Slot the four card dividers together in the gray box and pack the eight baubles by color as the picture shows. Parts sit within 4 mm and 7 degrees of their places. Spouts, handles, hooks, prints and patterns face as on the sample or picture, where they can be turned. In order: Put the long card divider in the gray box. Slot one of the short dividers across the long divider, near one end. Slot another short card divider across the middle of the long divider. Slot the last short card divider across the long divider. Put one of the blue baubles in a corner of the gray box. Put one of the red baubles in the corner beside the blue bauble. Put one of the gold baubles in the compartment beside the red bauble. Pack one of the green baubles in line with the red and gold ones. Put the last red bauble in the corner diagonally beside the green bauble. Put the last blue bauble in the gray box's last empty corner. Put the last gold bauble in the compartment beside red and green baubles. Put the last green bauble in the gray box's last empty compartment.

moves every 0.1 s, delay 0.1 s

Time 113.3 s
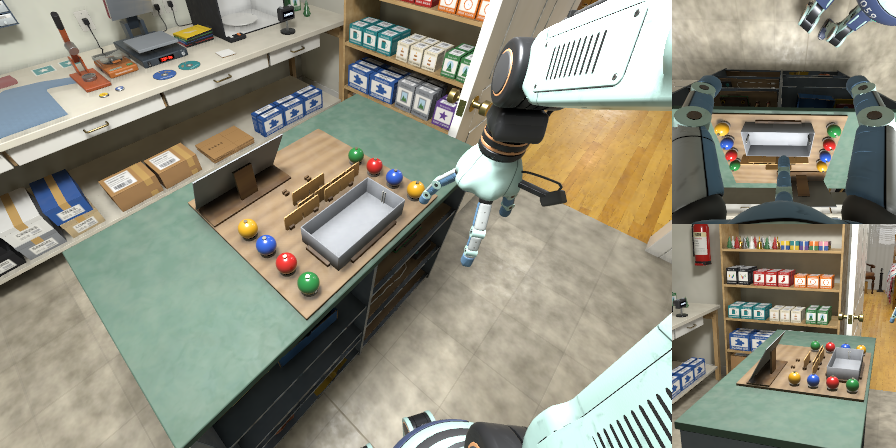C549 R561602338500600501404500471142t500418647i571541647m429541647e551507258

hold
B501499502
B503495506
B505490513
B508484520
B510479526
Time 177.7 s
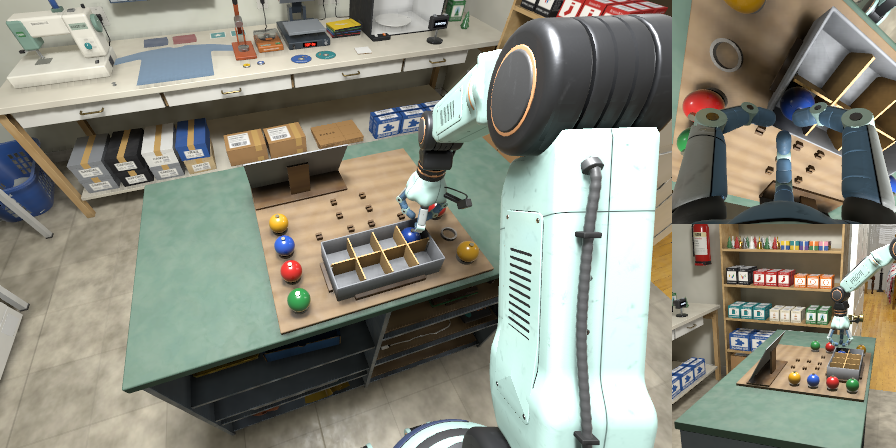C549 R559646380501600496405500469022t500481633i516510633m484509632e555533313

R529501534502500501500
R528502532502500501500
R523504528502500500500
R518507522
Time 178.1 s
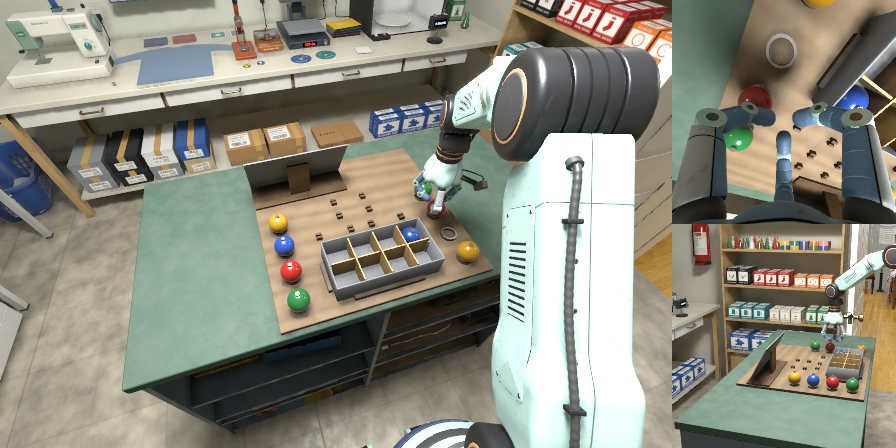C549 R571646394500600499405499469022t500481633i516510633m484509632e561542321

R511509512
R504509505
hold
hold
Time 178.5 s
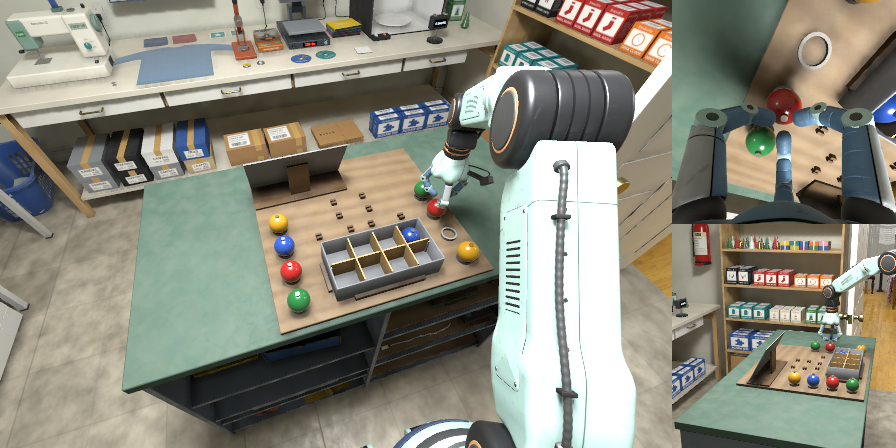C549 R575650399500600499405500469022t500481633i516510633m484509632e562546324

R500500500
hold
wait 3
R500504500t500506500i495497500m504498500
R499507499
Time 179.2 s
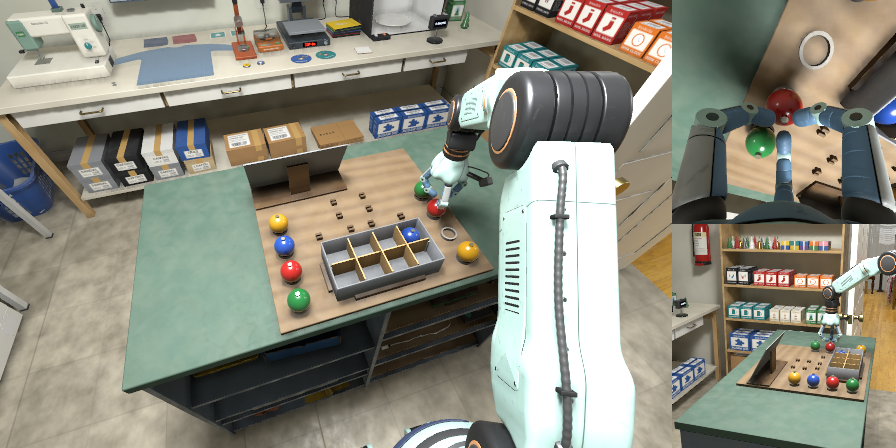C549 R575650399500600500405500469021t500481633i516510633m484509632e562546324

R499506499t500505500m504498500
R500502500t500505500i495497500m504498500
Rt500505500i495497500m504498500
Rt500505500i495497500m504498500
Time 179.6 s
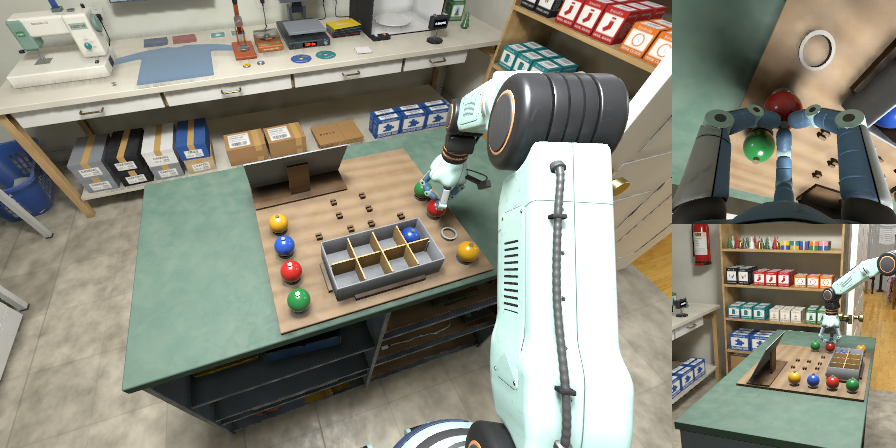C549 R575652399500600500405500469008t500489633i510506633m489506633e562547324

Rt500500499i499499499m501499499
R500500500t500502497i496497496m504498496
R500496500t500503497i495497496m505497496
R500489500t500504498
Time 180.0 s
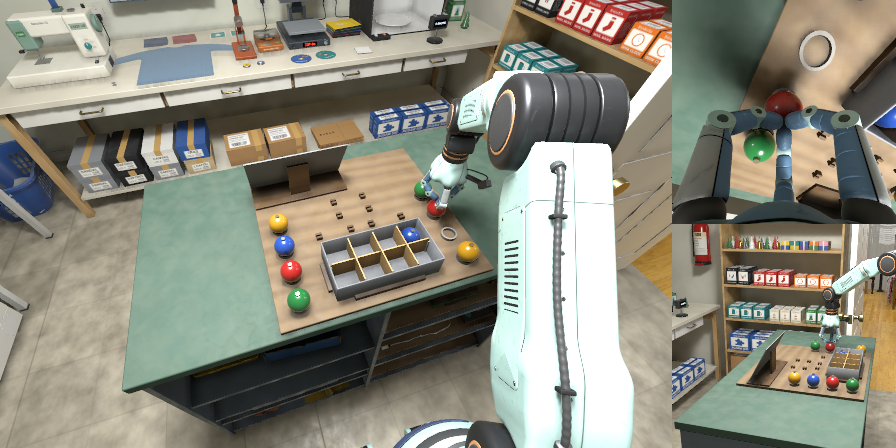C549 R575651399500600500405500469005t500490632i509505633m491505632e562546324

R500479500t500504498
R499470498t500505497i494497496m505497496
R494465487m506496496
R489465475t500505496i493496494m507495495
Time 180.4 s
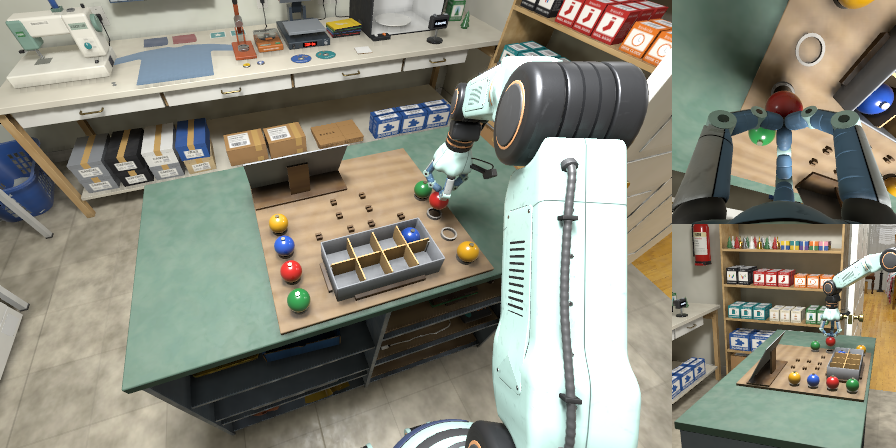C549 R574640396500600500405500469005t500490633i509505633m491506632e561540319

R484477462t500505497i494496496m506496496
R481491454i493496495m507495495
R480498450t500506496i492495494m508495494
R480500450t500507495i491495493m509495493
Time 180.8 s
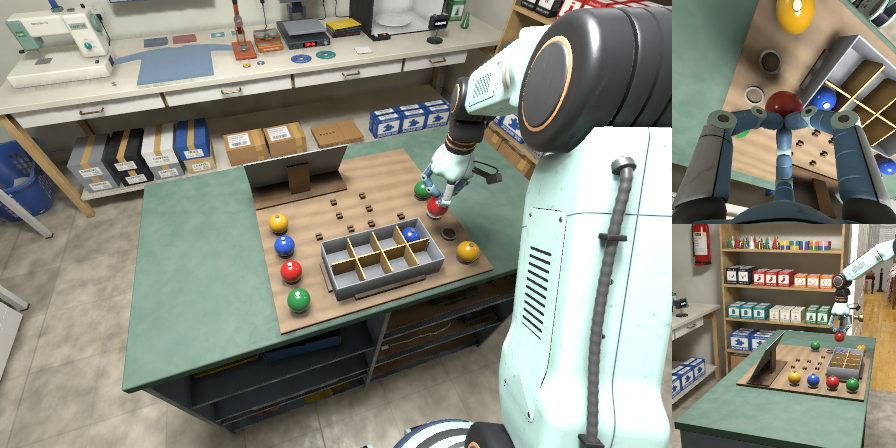C549 R565634375500600500405500469005t500490633i509505633m491505632e557525304

R480501451
R482502455
R487510467
R492517479
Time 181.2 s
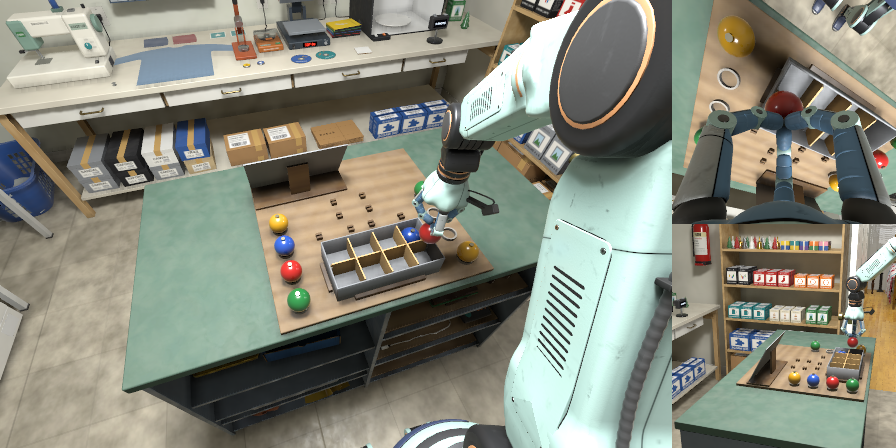C549 R559635360500600501405501469005t500490633i509505633m491505632e553518293

R495518490
R498514498
R500508500
hold
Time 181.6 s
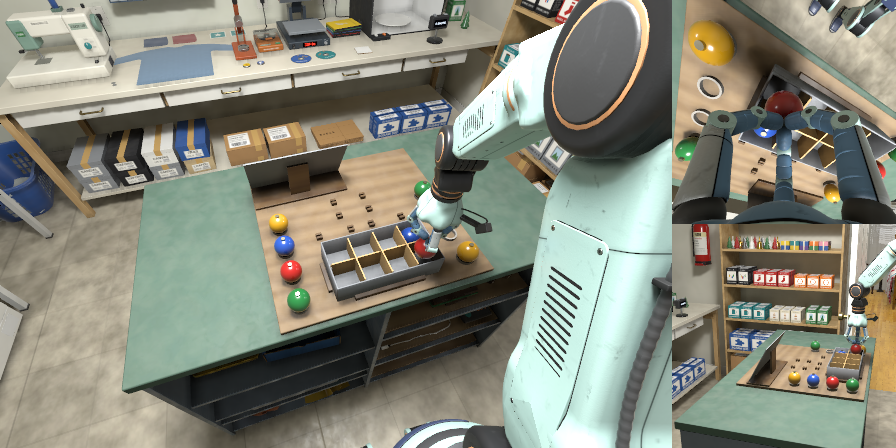C549 R558642357500600500405500469005t500490633i509505633m491505632e553519294

hold
R500507500
R500514500500500499500
R500517501500500498500
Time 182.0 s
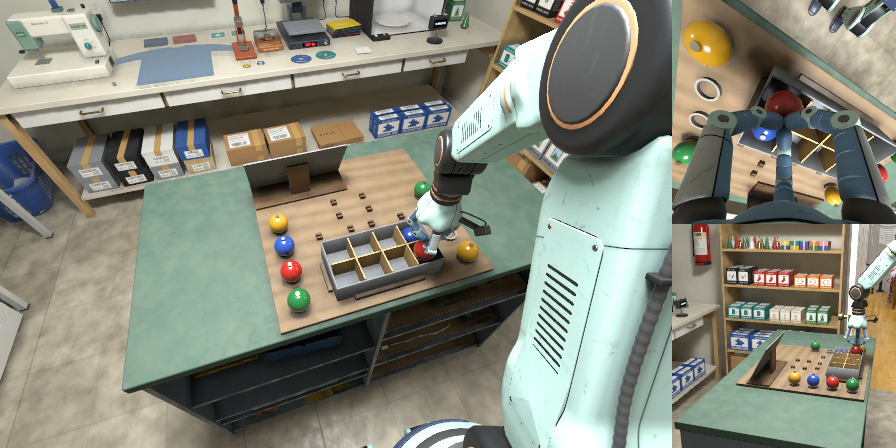C549 R558645357501600500405501469005t500490633i509505633m491505632e553520296

R501516501500500498500
R500513500
R500510499500500499500
hold
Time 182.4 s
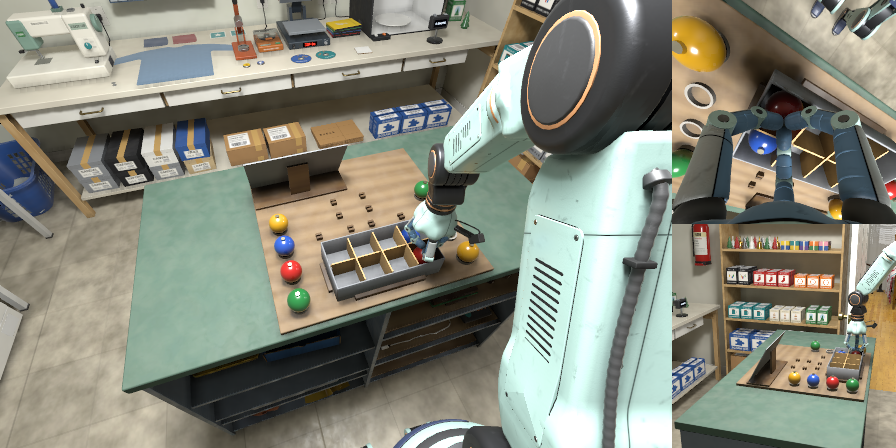C549 R558650357503600499405502469005t500490633i509505633m491505632e552522300

R500501500
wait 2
Rt500505496i493496495m507495495
Rt500502499i498499499m502498499
Rt500499500i501501500m499501500
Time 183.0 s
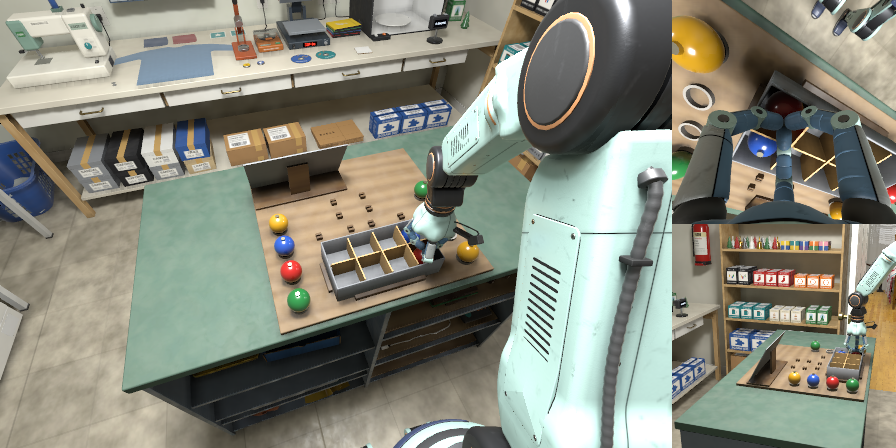C549 R558651357503600499405503469005t500490633i509505633m490505633e552522300

Rt500497500i503502500m497502500
Rt500494500i505503500m495503500
Rt500492500i507504500m494503500
hold
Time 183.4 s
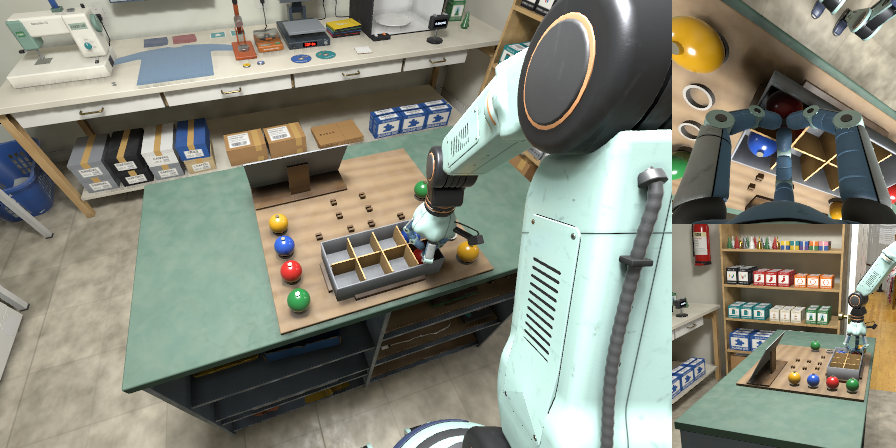C549 R558651357503600499405503469013t500486633i512507633m487507633e552522300

hold
Rm499501500
hold
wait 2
R503493500
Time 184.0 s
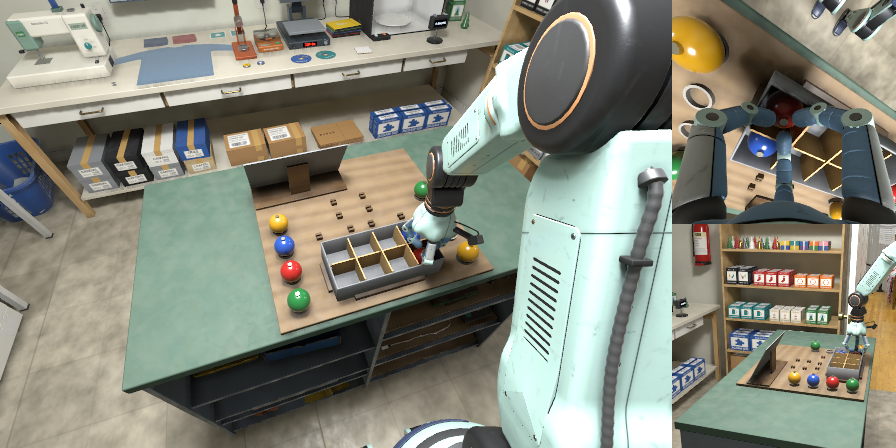C549 R558651357503600499405503469022t500481633i516510633m484509632e552522300

R508486501
R521487504500500501500
R535493507
R545498508500500502500
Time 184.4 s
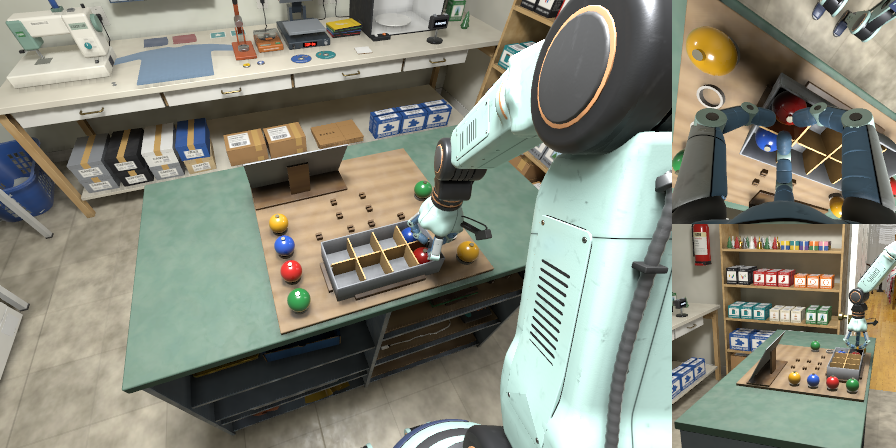C549 R564646358502600500405502469022t500481633i516510633m484509632e556521299

R548500508500500502500
R542503507500500501500
R532507506
R519509504
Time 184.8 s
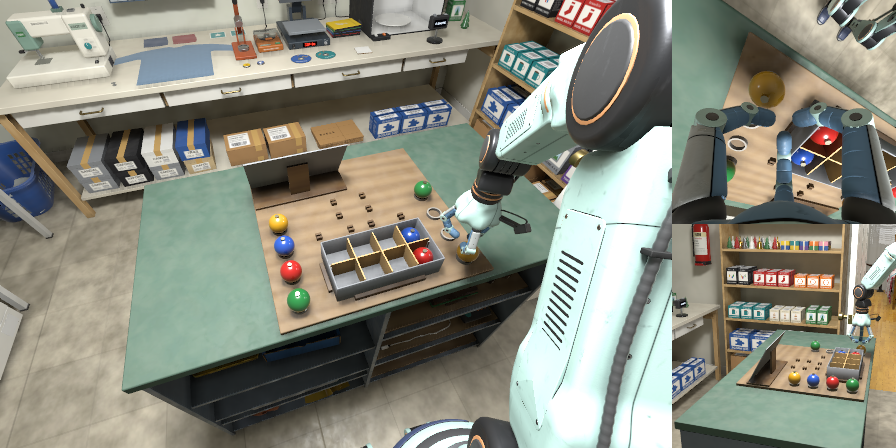C549 R583647361500600500405500469022t500481633i516510633m484509632e564525302

R509509501
R503505500
hold
hold
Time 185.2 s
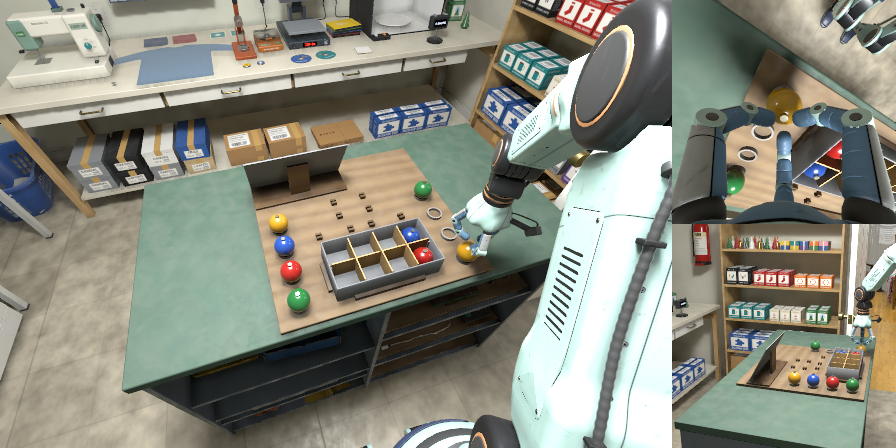C549 R587650362500600500405500469022t500481633i516510633m484509632e566526304

hold
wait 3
R499505500t500506500i496497500m504497500
R499509501
R499507501t500505500i496497500m504498500
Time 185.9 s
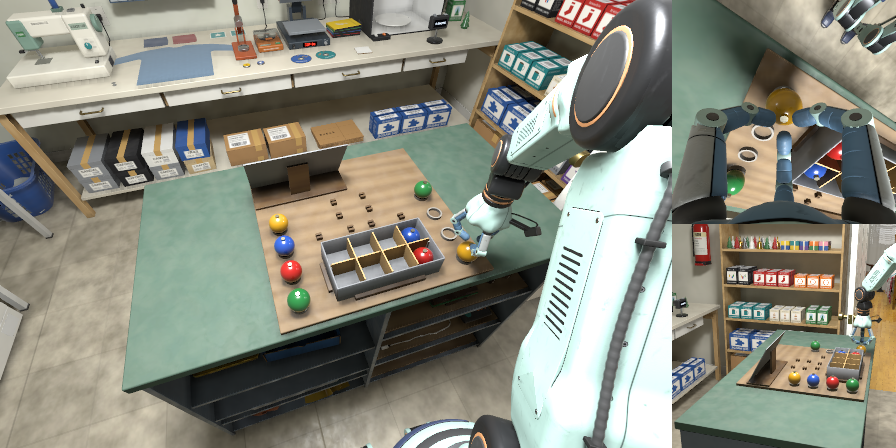C549 R587651362500600500405500469017t500484633i515508633m486508633e566527305

Rt500504500i495497500m505498500
Rt500504500i495498500m504498500
Rt500504500i495498500m504497500
Rt500499500i500500499m504497500
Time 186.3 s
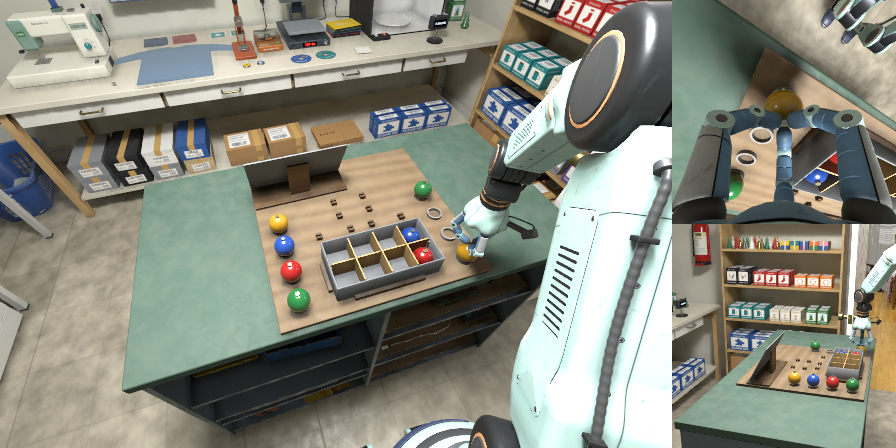C549 R587652362500600500405500469007t500489633i510506633m491506633e566527305

R500500500t500501499i499499499m501500499
R500496500t500504497i495497496m503498497
R500489500t500505497i494496496m504498496
R500478500
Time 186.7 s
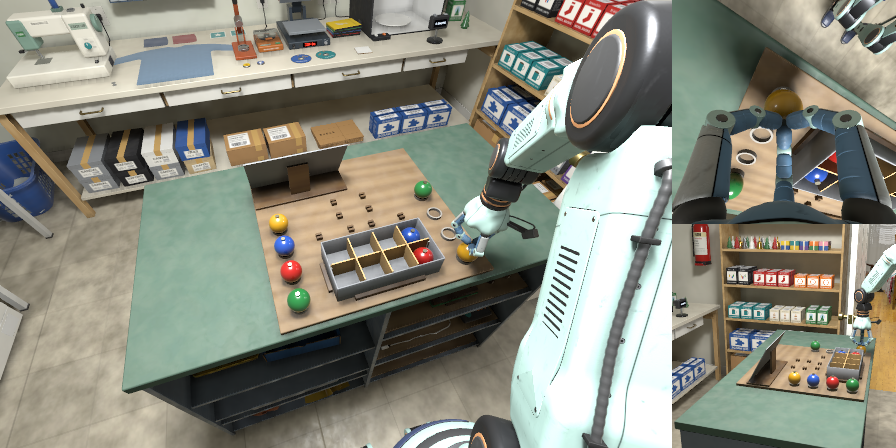C549 R587651362500600500405500469005t500489633i509506633m492505632e565526304

R497470499i494496496m505497496
R486465497t500505497i493496495
R473466494
R460478491
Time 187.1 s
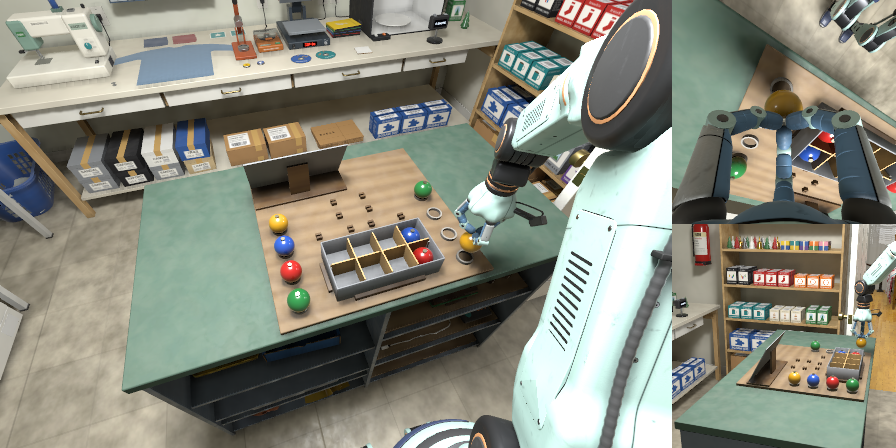C549 R580636361500600500405500469005t500490633i509506633m492505632e561519295

R452492489t500506496i493495494m507496495
R447499488i492494494m507496494
R447500488t500507495i491494493m508495493
R450501489
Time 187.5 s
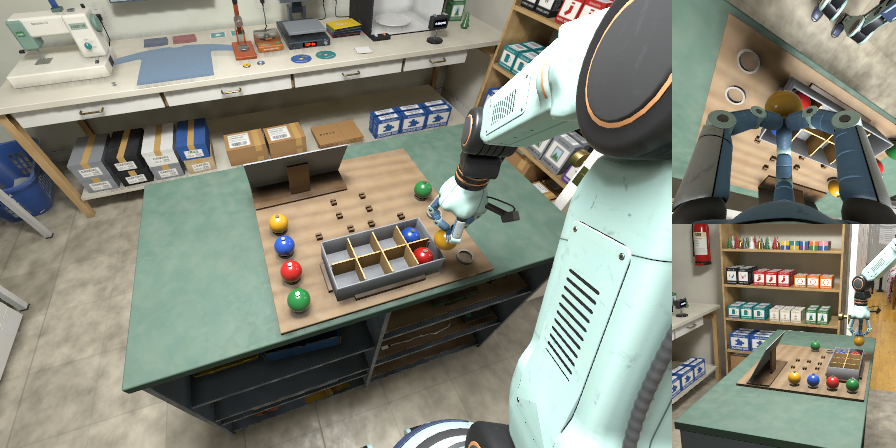C549 R561634356501600500405501469005t500490633i509506633m492505632e553516289

R453502490m508495494
R465510492
R477518495
R489519497
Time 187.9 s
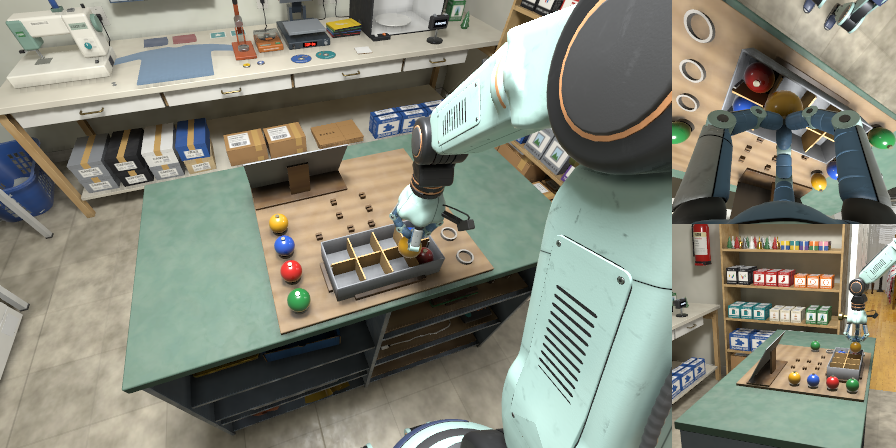C549 R543638352501600500405500469005t500490633i509506633m492505632e548516289

R497514500
R500507500
hold
hold
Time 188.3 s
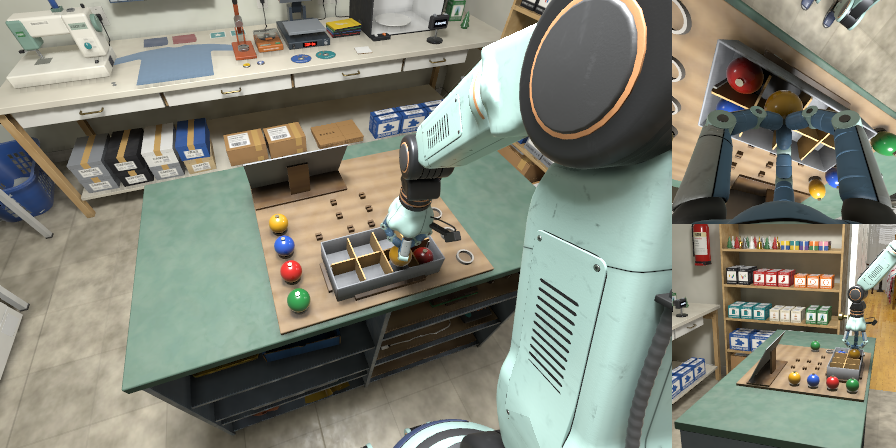C549 R542642352500600500405500469005t500490633i509506633m492505632e547517291

hold
R501507500
R501514500
R500518501
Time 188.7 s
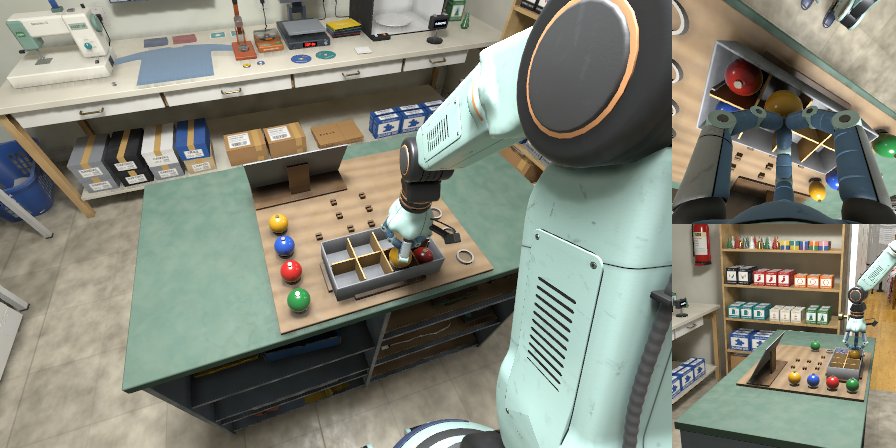C549 R542644352500600500405500469005t500490633i509506633m492505632e547518293

R500517500
R500513500
R500509500
R500505500
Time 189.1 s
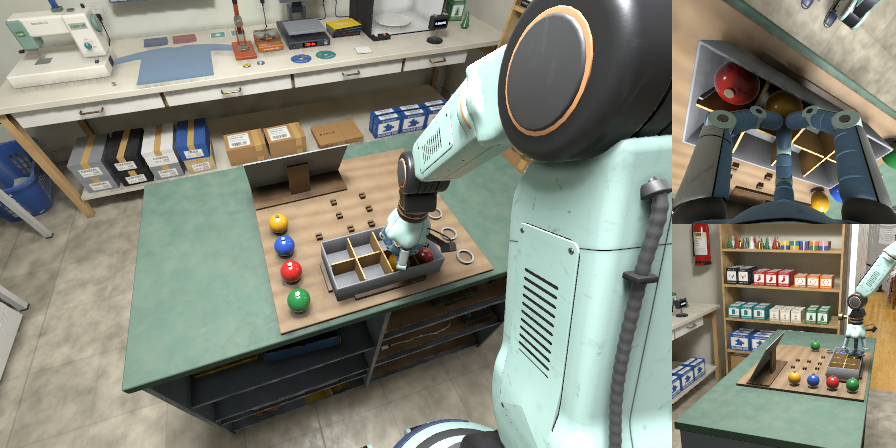C549 R542650352500600499405500469005t500490633i509506633m492505632e547521297

hold
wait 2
Rt500504498i495496497m504498497
Rt500500501i499500500m501500500
Rt500498500i502501500m498501500
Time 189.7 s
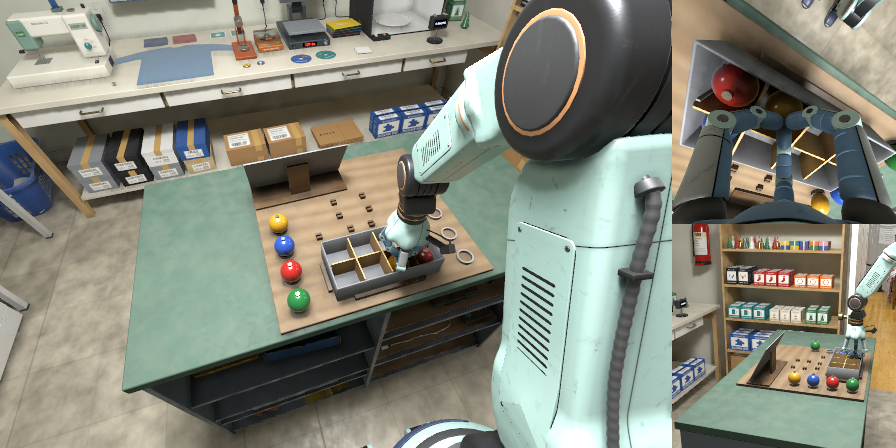C549 R542651352500600500405500469005t500490633i509506633m492505632e547521297

Rt500495500i504502500m496502500
Rt500492499i507504500m492504500
hold
hold
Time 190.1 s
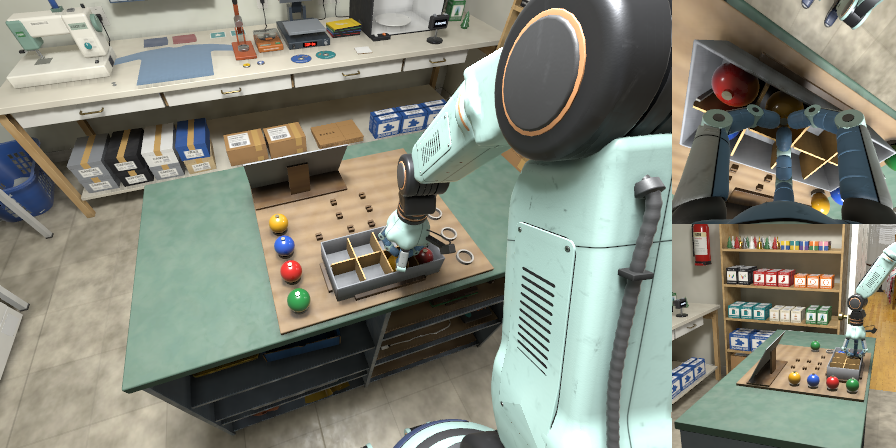C549 R542651352500600500405500469016t500483633i514508633m487507632e547521297

Rt500499500
Rm499501500
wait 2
R498493499500499500500
R493486497
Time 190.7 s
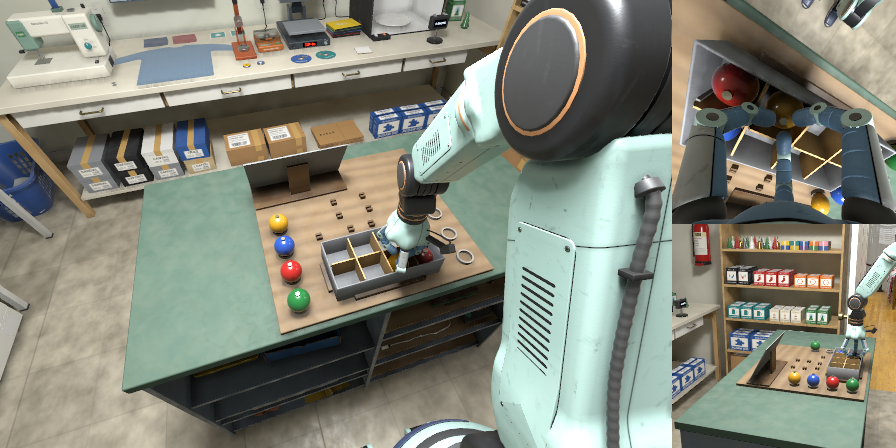C549 R542651352500600500405500469022t500481632i516510633m484509632e547520296

R480487492500500500500
R467493487500502500500
R458497484
R455499482
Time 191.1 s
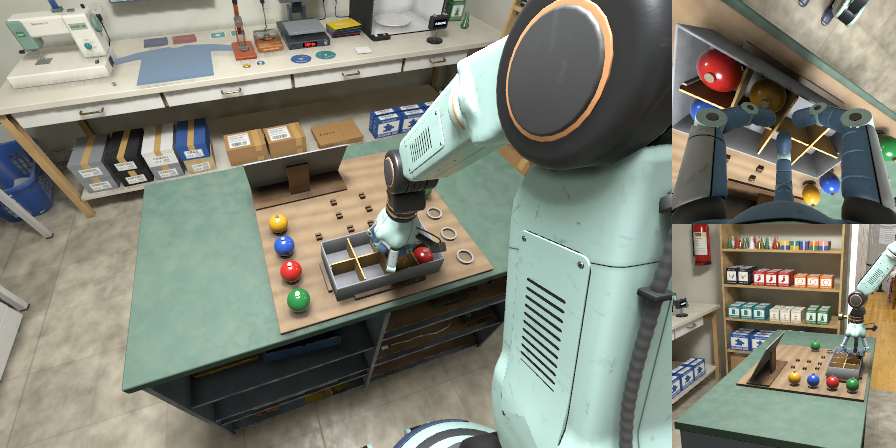C549 R529646347500600500405500470022t500481632i516510633m484509632e543518291

R454500482
R452500481
R453500481
R452500481
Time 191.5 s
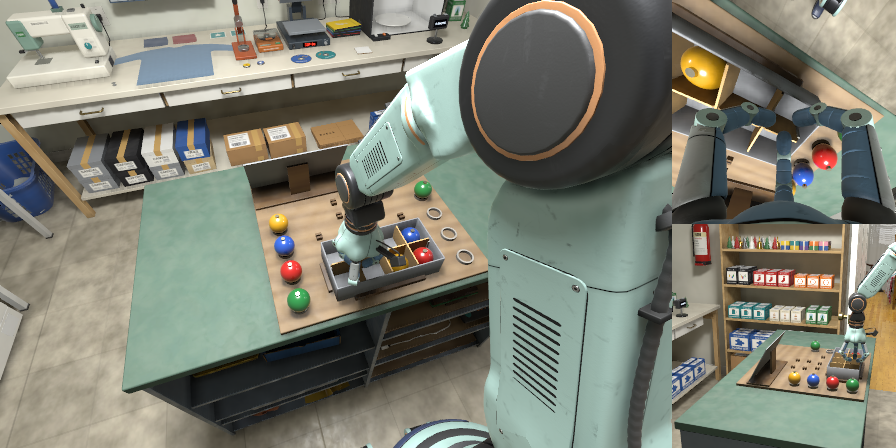C549 R511646340500600500405500470022t500481632i516510633m484509632e535518288

R453500482
R456501483
R462504484
R470506488
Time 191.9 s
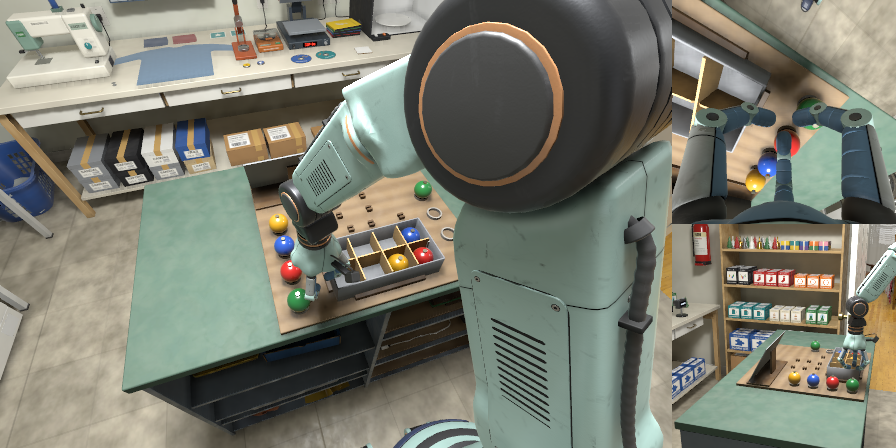C549 R491646332500600500405500470022t500481632i516510633m484509632e527519287

R482509493
R492509497
R498506500
hold
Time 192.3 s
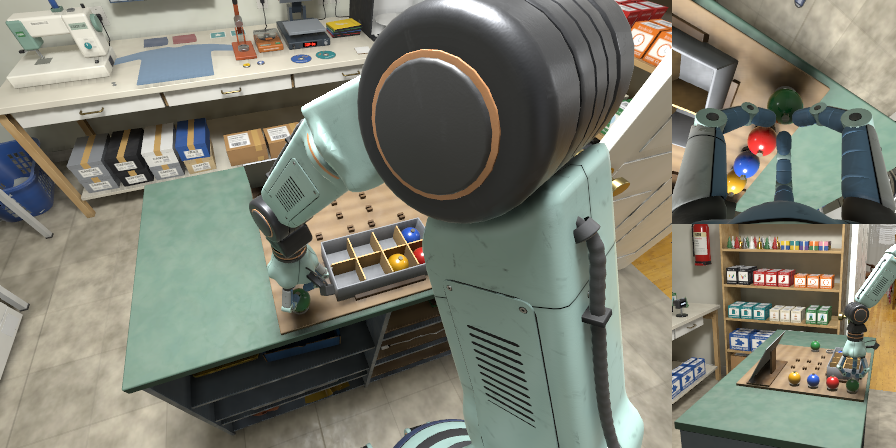C549 R484650329500600499405500470022t500481632i516510633m484509632e524521288

hold
hold
hold
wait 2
R499504499t500505500i495497499m504498500
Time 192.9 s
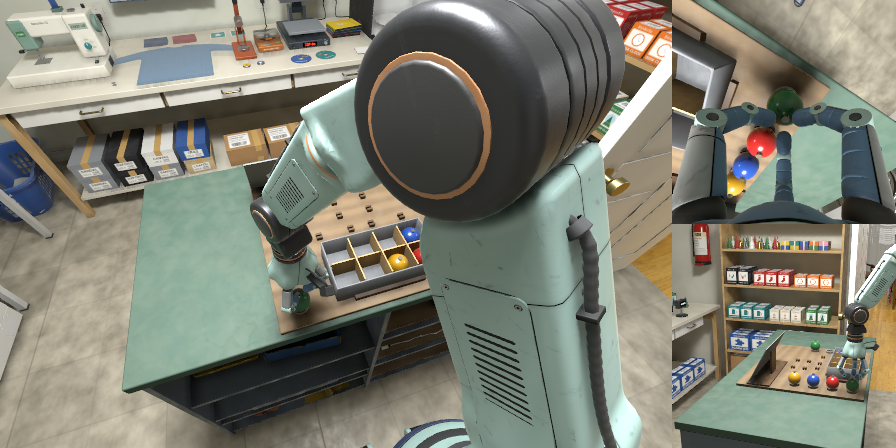C549 R484650329500600499405500470022t500481632i516510633m484509632e524521288

R498508499
R499506499t500505500m504498500
Rt500504500i496497500m504498500
Rt500504500i496498500m504498500
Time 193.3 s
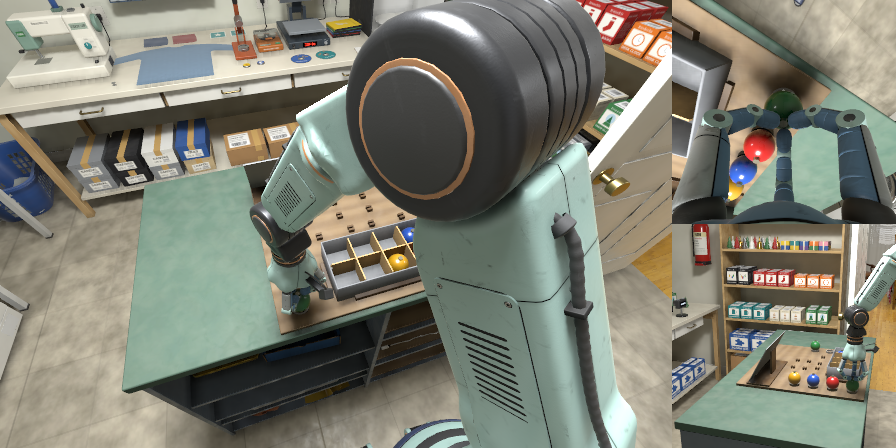C549 R484652329500600499405500470010t500487632i511506632m488507633e523522289

R500500500t500504500i496498500m504497500
Rt500504500i496498500m504497500
R500499500t500501499i498499498m502499498
R500496500t500503497i496497496m504498496
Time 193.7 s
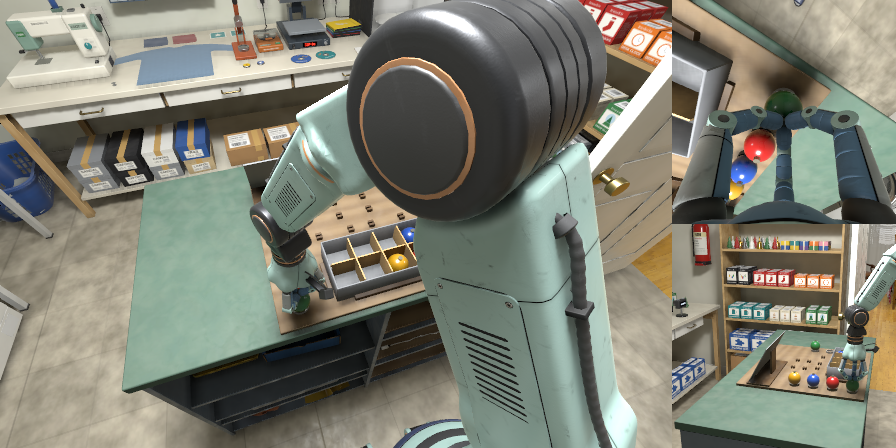C549 R484652329500600499405499470005t500490633i509505633m490506633e523522289

R500490500
R500479500t500505497i495497496m506497496
R503470501i494496496m506496496
R513465506i493496496m507496496
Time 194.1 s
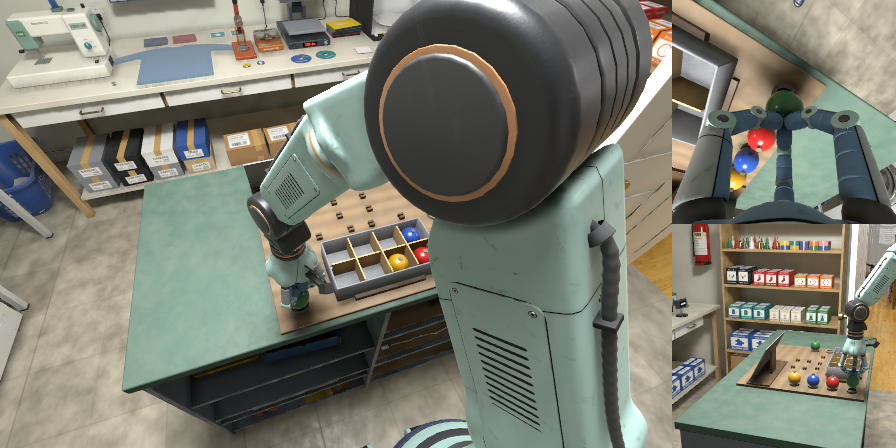C549 R484643329500600500405499470005t500490633i509505632m491506632e527519285

R526465512
R538478517t500506496i493496495
R546492519i492495494m508495494
R550499521t500507495i491495493m509494493
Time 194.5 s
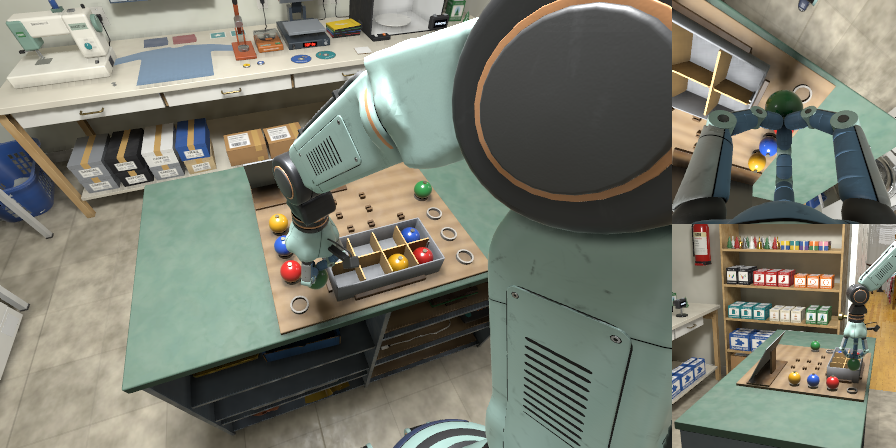C549 R500633336499600499405499470004t500490633i508505633m491506633e536514281

R550500521t500508495
R548501521
R544503519
R533511514
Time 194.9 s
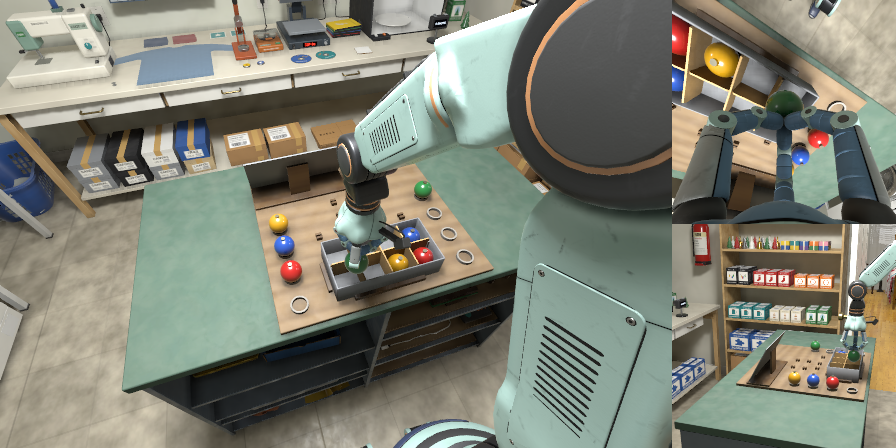C549 R520634344499600499405499470004t500490633i508505633m491506633e542514283

R522518509
R510519505
R503514501
R500508500
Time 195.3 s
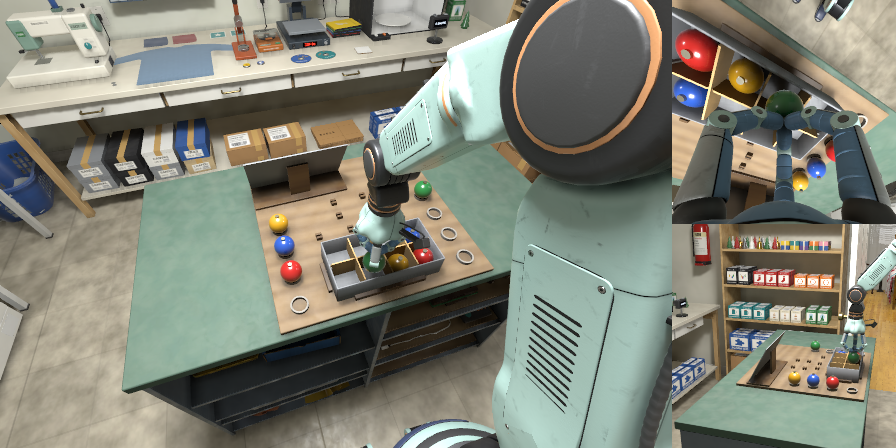C549 R526641347500600499405499470004t500490633i508505633m491506633e543516288

hold
hold
hold
R500507499501500499500
R500514499502500498500
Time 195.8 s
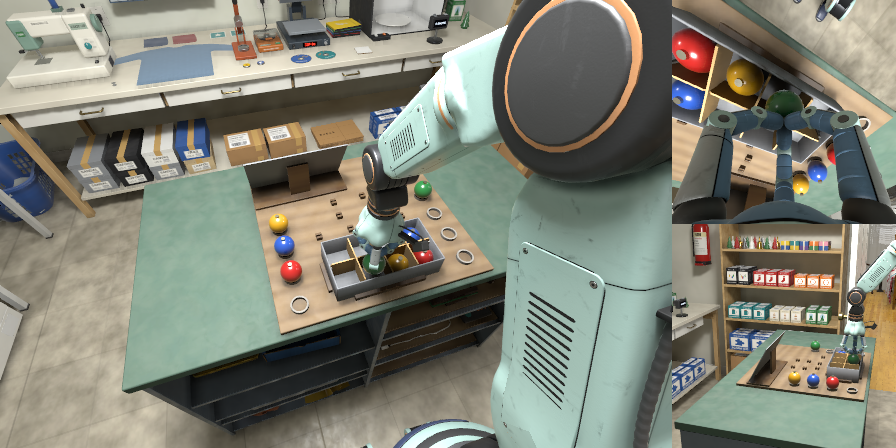C549 R526642347500600500405500470004t500490633i508505633m491506633e542517289

R500517500503500498500
R500516500
R500513500501500499500
R500509500
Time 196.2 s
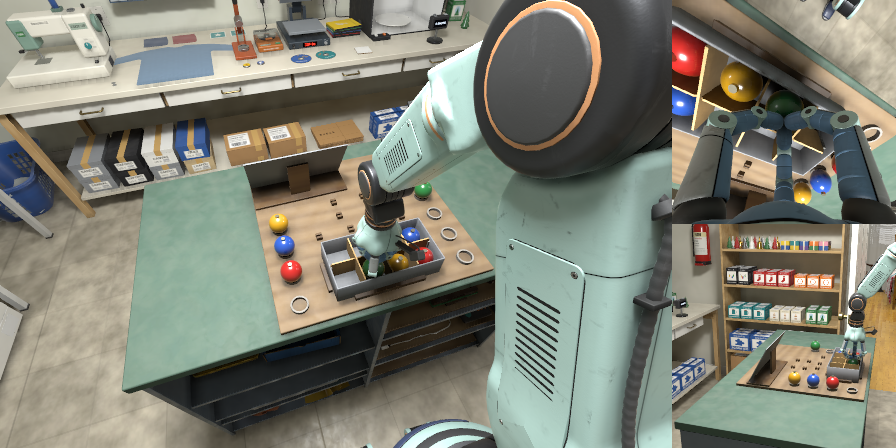C549 R526649347502600503405503470004t500490633i508505633m491506633e540519293

R500505500
hold
R500500499
hold
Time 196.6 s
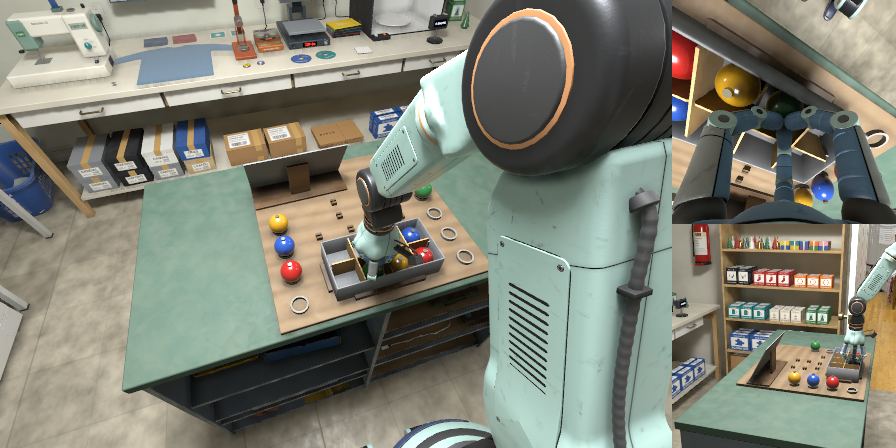C549 R527651347503600503405504470004t500490633i508505633m491506633e540520294

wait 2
Rt500504497i495497496m505497496
Rt500500499i499500500m501500500
Rt500498500i502501500m498501500
Rt500495500i504502500m496502500
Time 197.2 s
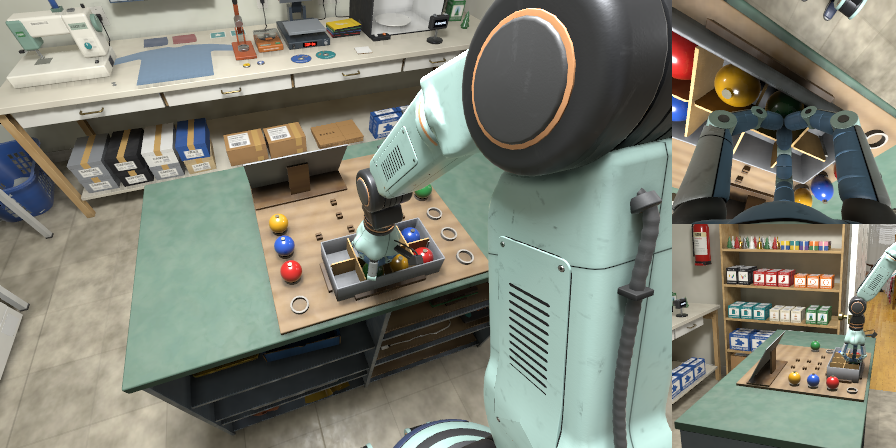C549 R526651347503600503405504470005t500490633i508505633m491506633e540520294

Rt500491500i508505500m493504500
Rt500493500i507504500
hold
Ri502501500
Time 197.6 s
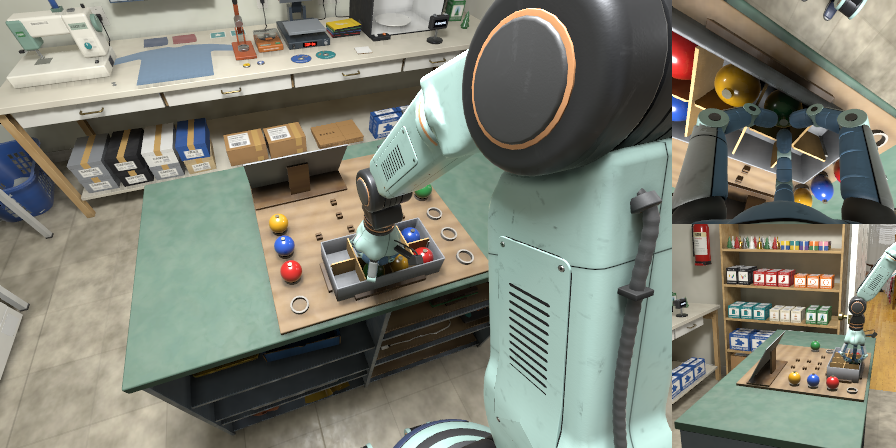C549 R526651347503600503405504470020t500482633i515509633m485509633e540520294

hold
hold
R498493500
R493487501
R480488501
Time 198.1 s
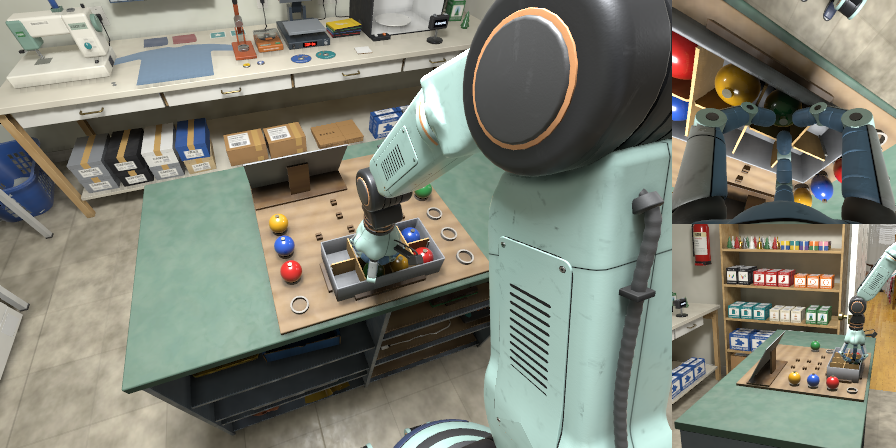C549 R526649347503600503405504470022t500481633i516510633m484510633e540519292

R467493500
R457497501499500501500
R452499501
R451500501499500501500
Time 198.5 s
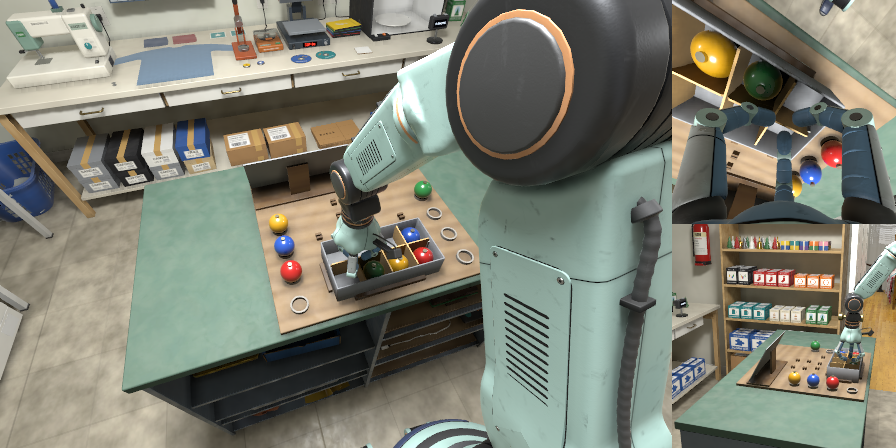C549 R511646347502600502405503470022t500481633i516510633m484510633e534520292

R451500500499500501500
R452500500499500502500
R454501501498500502500
R461504501
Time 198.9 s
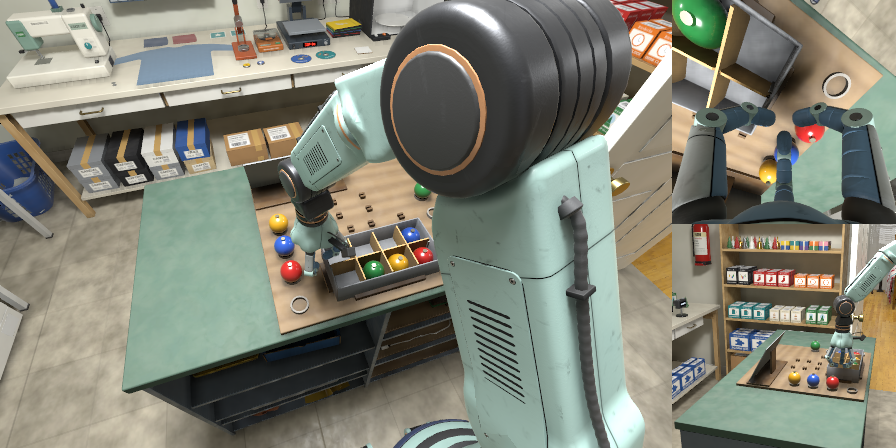C549 R489646347501600501405501470022t500481633i516510633m484510633e524525295

R470507501
R482509500
R492509500
hold
